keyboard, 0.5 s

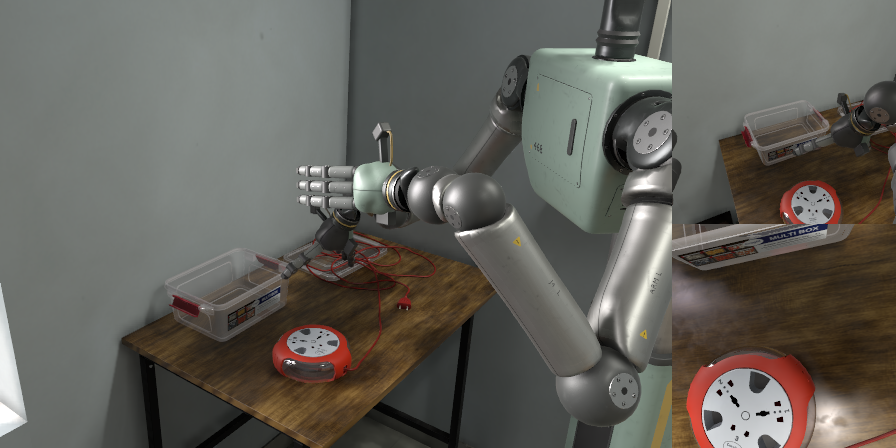R -31 666 1335, -41 89 21, 65 12 75, 126, tips 0 -102 125, 23 102 129, 0 102 129, -23 102 129. L 24 341 1000, -50 22 84, 86 9 50, 126, tips 0 76 145, 23 -74 147, 0 -74 147, -23 -74 147. Camera 857, 1 38 92, 100 -3 0

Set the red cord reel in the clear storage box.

R> d9 f67 s92 i3 e10 l4 L> s1
